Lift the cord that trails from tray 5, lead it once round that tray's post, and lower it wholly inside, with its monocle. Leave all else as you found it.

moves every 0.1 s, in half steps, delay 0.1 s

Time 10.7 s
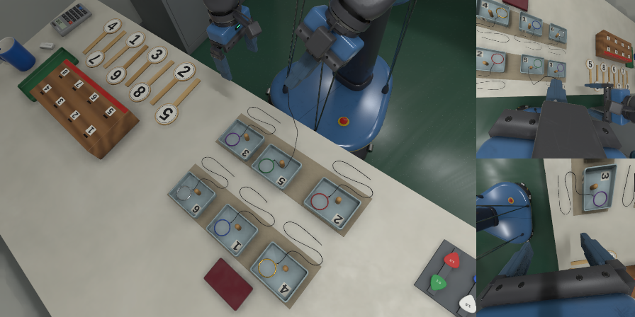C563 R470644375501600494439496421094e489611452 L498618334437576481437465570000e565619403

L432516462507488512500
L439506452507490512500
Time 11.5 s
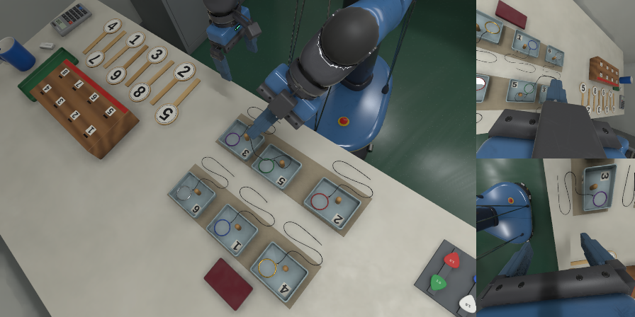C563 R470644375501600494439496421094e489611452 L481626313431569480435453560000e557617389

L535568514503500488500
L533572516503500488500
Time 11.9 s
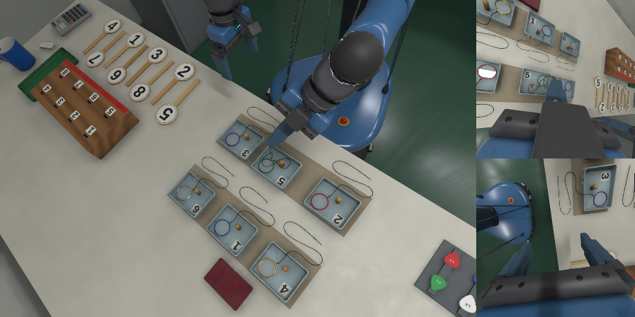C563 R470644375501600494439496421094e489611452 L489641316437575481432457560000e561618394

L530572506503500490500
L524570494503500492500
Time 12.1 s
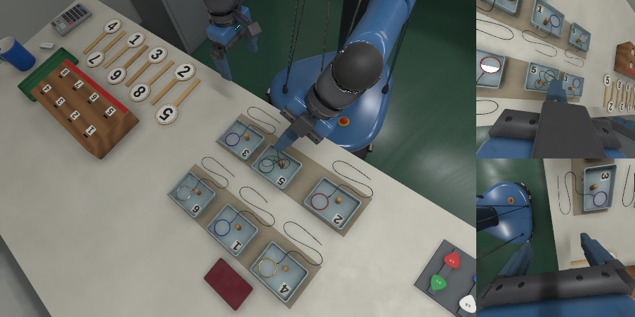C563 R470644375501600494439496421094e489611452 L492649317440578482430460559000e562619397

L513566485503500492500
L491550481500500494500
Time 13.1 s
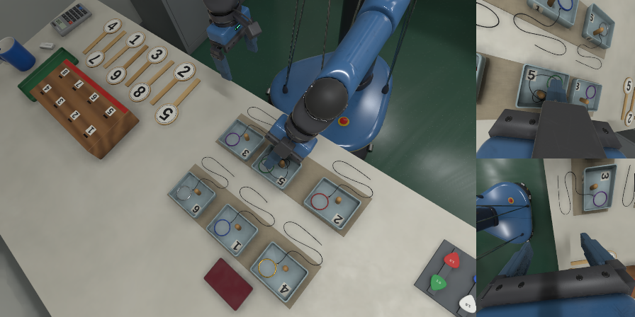C563 R470644375501600494439496421094e489611452 L483668316446582484427463558000e559618392

L498506502
L498502502
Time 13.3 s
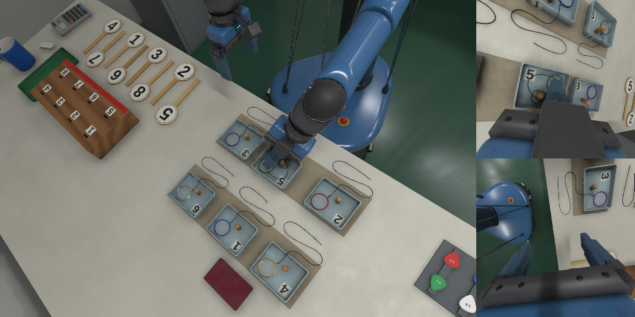C563 R470644375501600494439496421094e489611452 L483669316446582484427463558000e559618393

hold
hold
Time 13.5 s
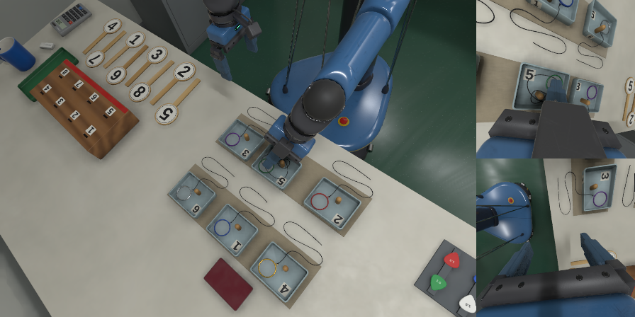C563 R470644375501600494439496421094e489611452 L483669317445582484427463558000e559618393

hold
L502490500
L502476500500500502500
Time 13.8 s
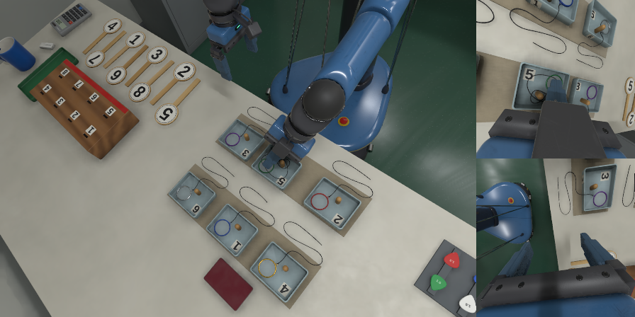C563 R470644375501600494439496421094e489611452 L483669317445582484427463558000e559618393

L504458502500498504500
L504444504499496508500
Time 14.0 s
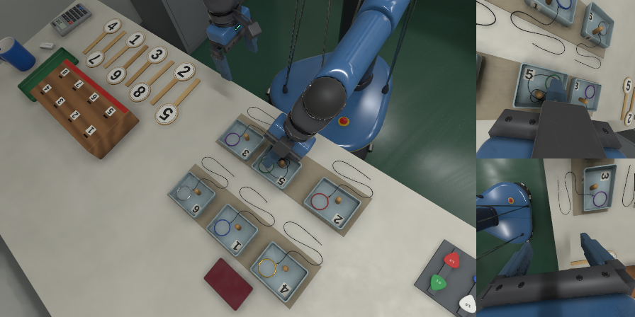C563 R470644375501600494439496421094e489611452 L483667316445582484428463558000e559618393

L504432506501494510500
L502422506503492512500
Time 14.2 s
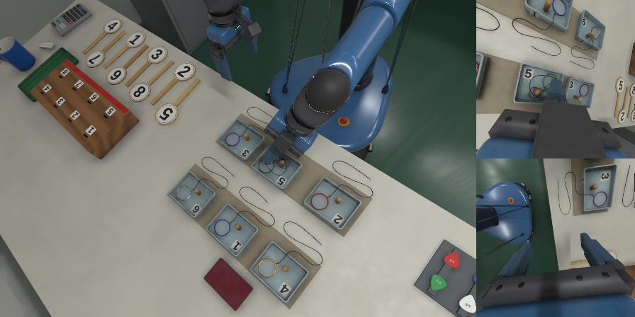C563 R470644375501600494439496421094e489611452 L483660317443580482428461557000e560618394

L498414502505490512500
L492414497505490514500
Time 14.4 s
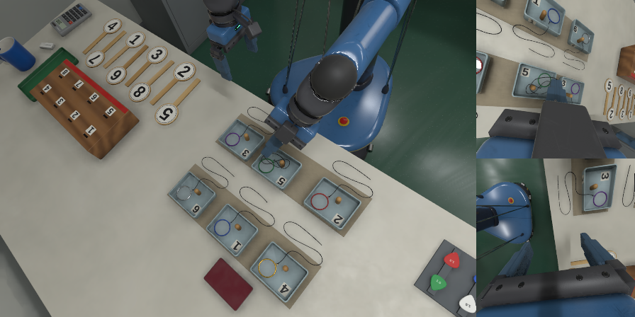C563 R470644375501600494439496421094e489611452 L484652318440578481428457554000e561619395

L483416487505492516500
L477422478505492514500
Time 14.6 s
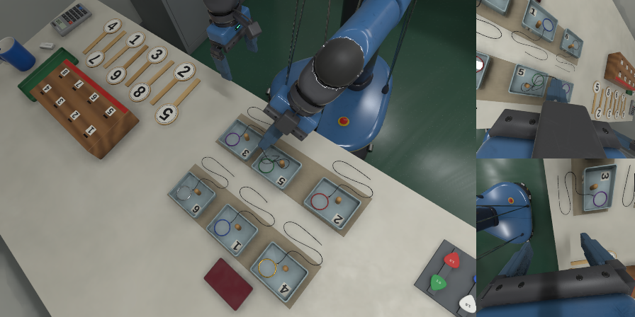C563 R470644375501600494439496421094e489611452 L483642317437575480428452551000e560618395

L477432476503492514500
L479444477503494514500
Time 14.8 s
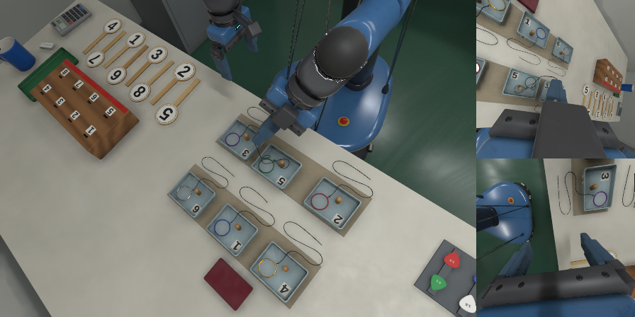C563 R470644375501600494439496421094e489611452 L481633315433572480429447547000e559618391

L487462483503496510500
L499478488
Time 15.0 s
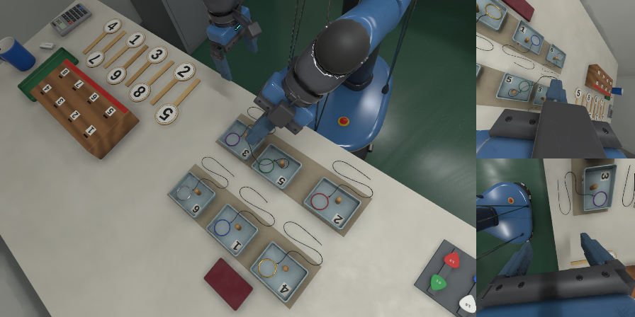C563 R470644375501600494439496421094e489611452 L478627312430568479431443545000e557617389

L510496495502498500500
L520516501504498498500
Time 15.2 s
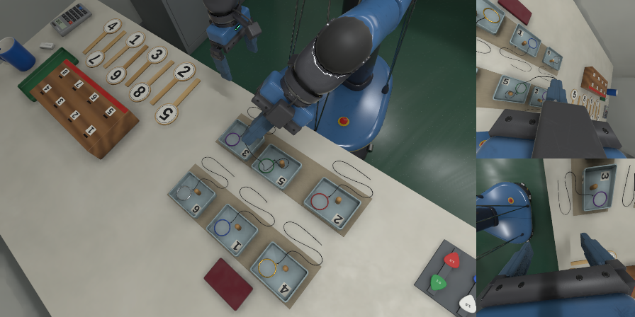C563 R470644375501600494439496421094e489611452 L478624311429567479432442544000e556617387

L526538506504498494500
L527556510503498490500
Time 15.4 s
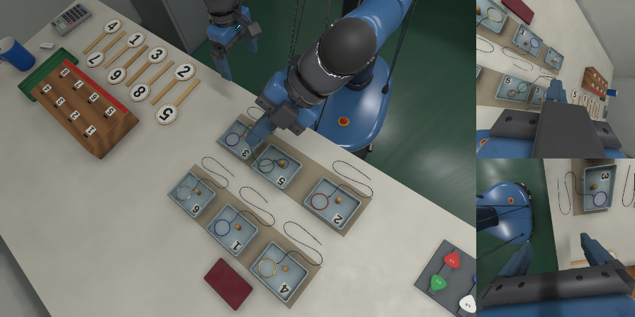C563 R470644375501600494439496421094e489611452 L480626311429568479431441542000e557617388

L521572509503500488500
L515580509503500486500
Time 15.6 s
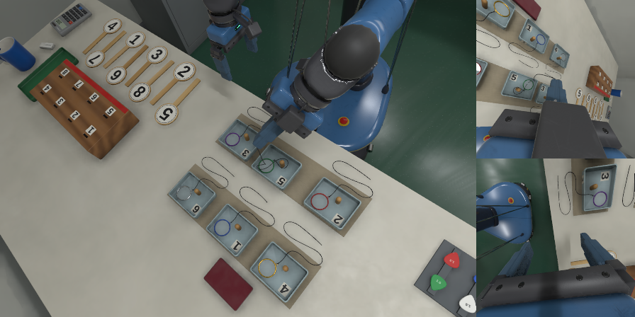C563 R470644375501600494439496421094e489611452 L482630312431570479429443541000e559618390

L521580511503500486500
L531576516503500488500
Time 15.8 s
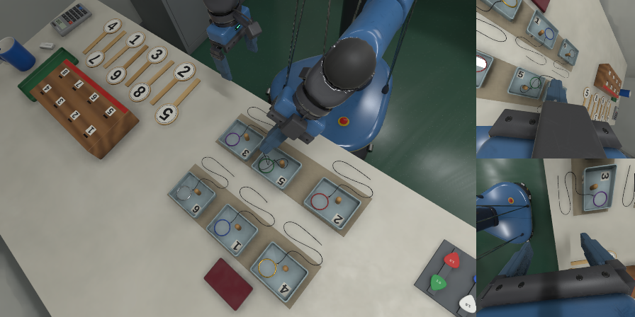C563 R470644375501600494439496421094e489611452 L485641313436574481426446541000e560618392

L535564514503500490500
L529552512503500492500
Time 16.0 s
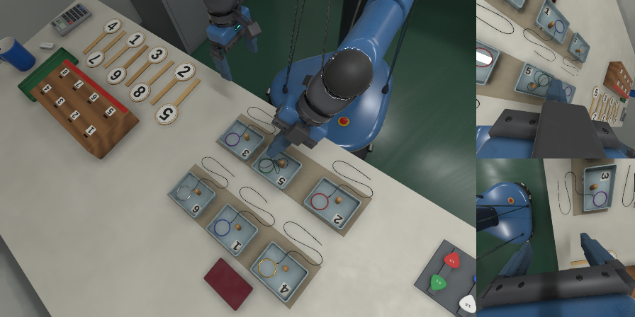C563 R470644375501600494439496421094e489611452 L488650315439577482424449540000e561618395

L514542503502500494500
L494534498
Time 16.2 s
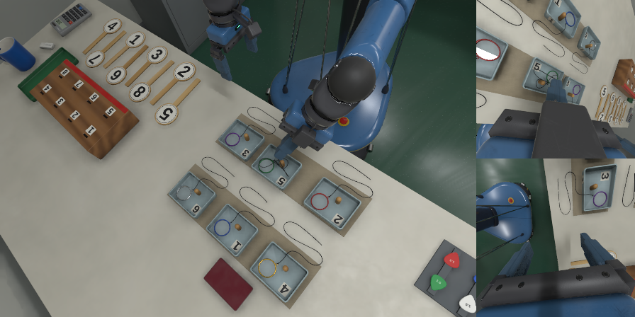C563 R470644375501600494439496421094e489611452 L491656316441579482422451540000e562619397

L472526496500500496500
L460522501
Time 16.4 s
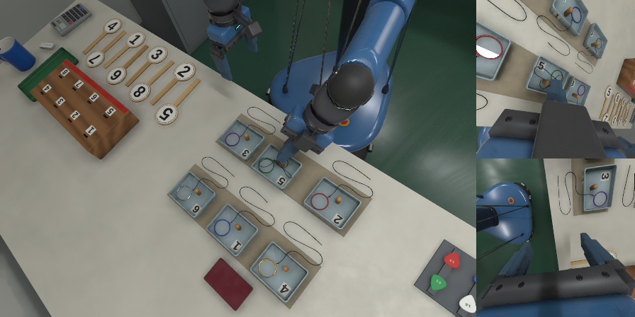C563 R470644375501600494439496421094e489611452 L491660316442580483422452539000e562619396

L465524508500500498500
L477530511502500496500
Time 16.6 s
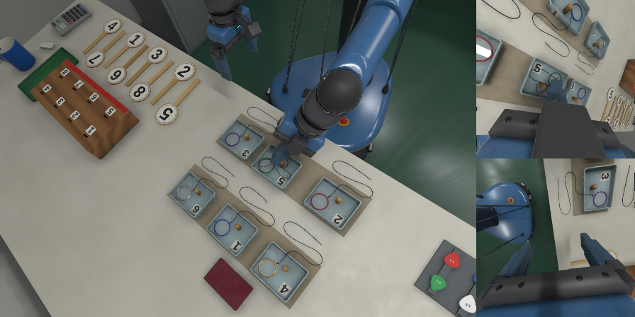C563 R470644375501600494439496421094e489611452 L486662316444581483421453539000e560618394

L488530507
L496524506
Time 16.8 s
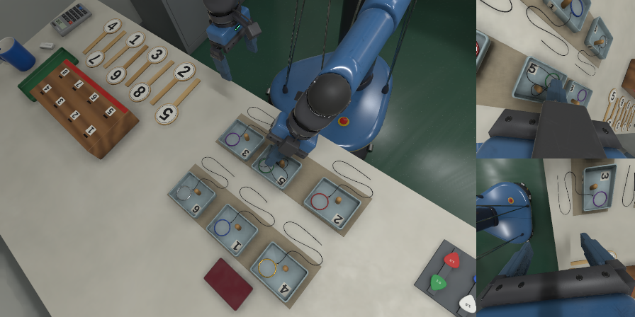C563 R470644375501600494439496421094e489611452 L484666317445582484420454539000e559618393

L500512504
hold
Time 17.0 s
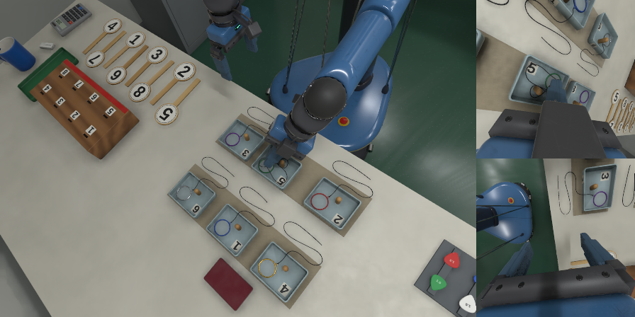C563 R470644375501600494439496421094e489611452 L483669317445582484420454539000e559618393

hold
L500498500500500500512
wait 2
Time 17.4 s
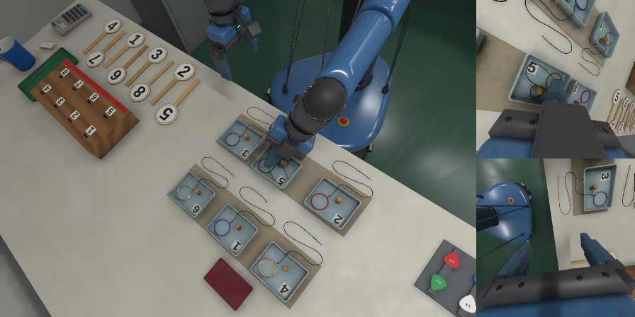C563 R470644375501600494439496421094e489611452 L483669317445582484420454539000e559618394

L500500500
hold
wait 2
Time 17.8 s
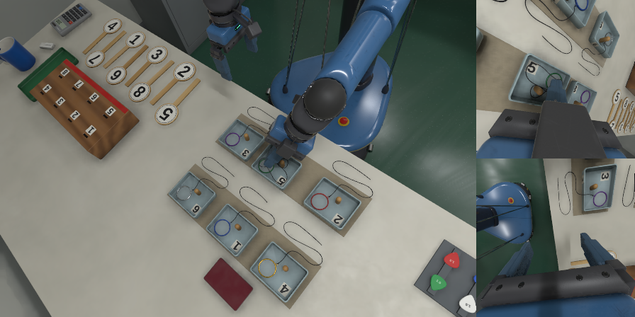C563 R470644375501600494439496421094e489611452 L483669317445582484420454539000e559618394

hold
L500496500
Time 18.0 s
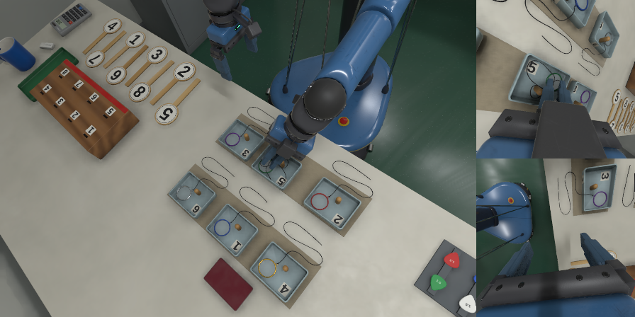C563 R470644375501600494439496421094e489611452 L483669317445582484420454539012e559618394

L500488500
L502476500498500500509
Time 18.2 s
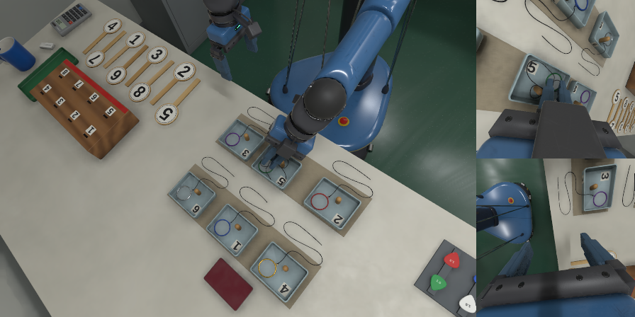C563 R470644375501600494439496421094e489611452 L483669317445582484420454539012e559618394

L508462503
L516448505500500500534
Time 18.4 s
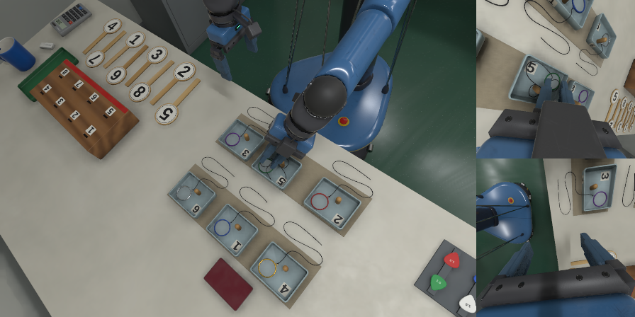C563 R470644375501600494439496421094e489611452 L483666317445582483420454539021e559618394

L526436508
L531436510500500500535
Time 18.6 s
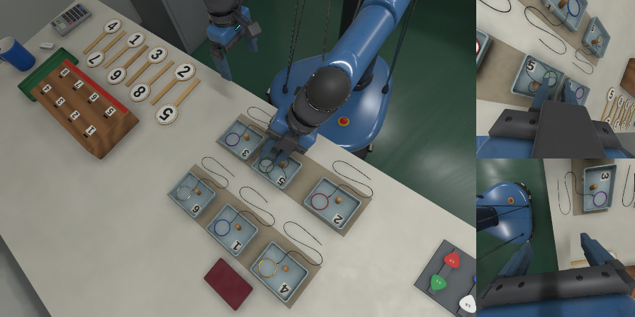C563 R470644375501600494439496421094e489611452 L485661318445582483420454539035e560618395

L537444510
L535458510
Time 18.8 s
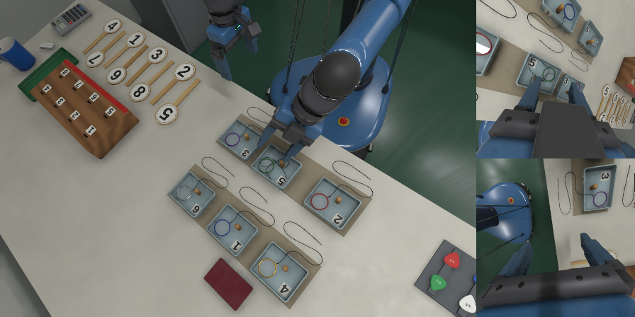C563 R470644375501600494439496421094e489611452 L488653319445582483420454539064e561619396

L524472508
L512486505
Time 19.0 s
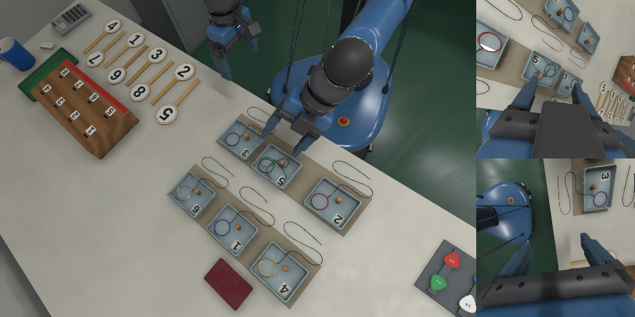C563 R470644375501600494439496421094e489611452 L492648320445582483420454539070e563619398

hold
hold
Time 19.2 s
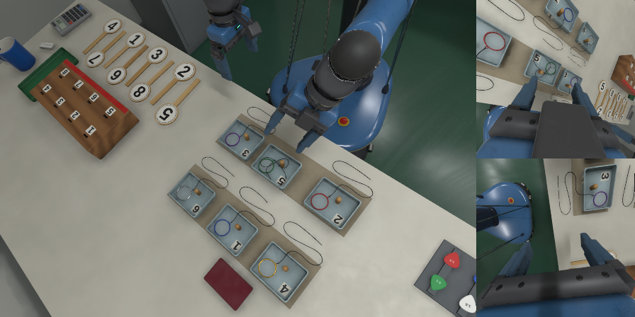C563 R470644375501600494439496421094e489611452 L494647321445582483420454539070e563619398

L500500500
hold
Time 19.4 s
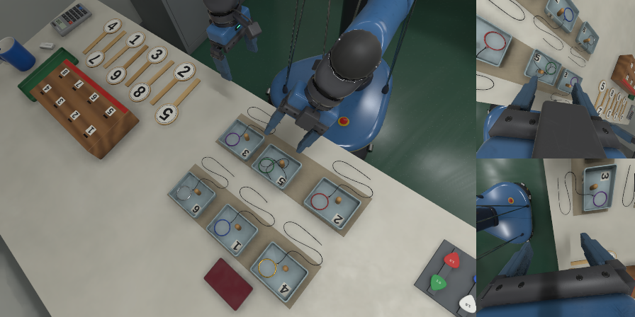C563 R470644375501600494439496421094e489611452 L494647321445582483420454539070e563619398

hold
hold
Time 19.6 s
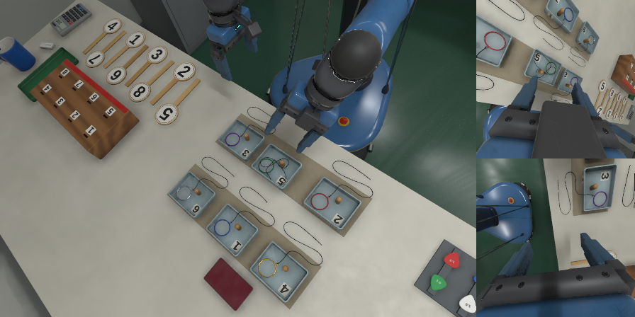C563 R470644375501600494439496421094e489611452 L494647321445582483420454539070e563619398

hold
hold
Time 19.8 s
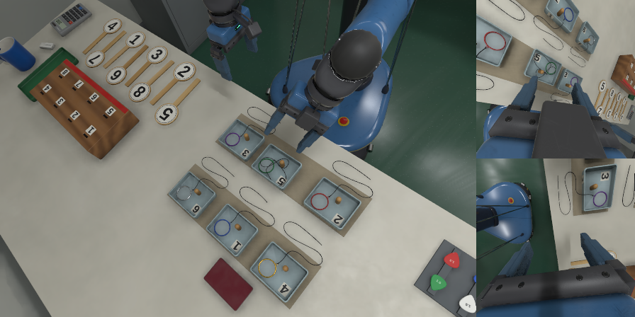C563 R470644375501600494439496421094e489611452 L494647321445582483420454539070e563619398

hold
hold
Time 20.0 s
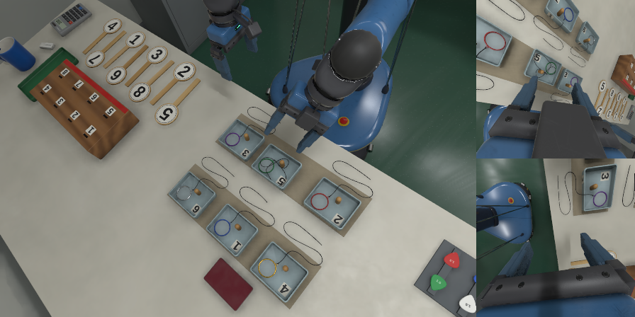C563 R470644375501600494439496421094e489611452 L494647321445582483420454539070e563619398

done
